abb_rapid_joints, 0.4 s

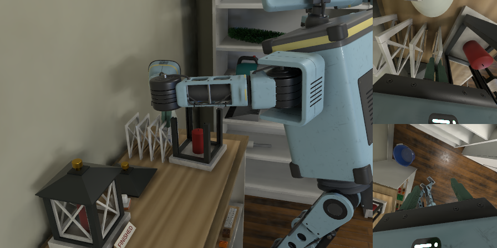R joints 47 117 -22 117 115 -88 45, 301 -503 339, 0 0 -100, -50 -87 0, 77. L joints 103 35 -93 85 83 -98 -14, 524 249 146, -11 22 -97, -90 -43 0, 5. Torso joints 469. Base. Camera -410 1116 783, 62 -65 -45, -74 -67 -5
T_ROB_R: MoveAbsJ [47.3,117.1,-22.0,117.0,115.0,-87.5,44.5], vmax, fine, tool0;
T_ROB_R: g_MoveTo 76.7;
T_ROB_L: MoveAbsJ [103.0,35.3,-92.5,85.3,83.0,-97.7,-14.5], vmax, fine, tool0;
T_ROB_L: g_MoveTo 5.2;
Set_torso [469.4];
Set_base [0.0,0.0,0.0];

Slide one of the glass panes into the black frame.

T_ROB_R: MoveAbsJ [47.3,117.1,-22.1,117.0,115.0,-87.5,44.5], vmax, fine, tool0;
T_ROB_L: MoveAbsJ [105.6,35.9,-90.6,86.5,84.7,-101.0,-14.3], vmax, fine, tool0;
T_ROB_L: g_MoveTo 0.4;
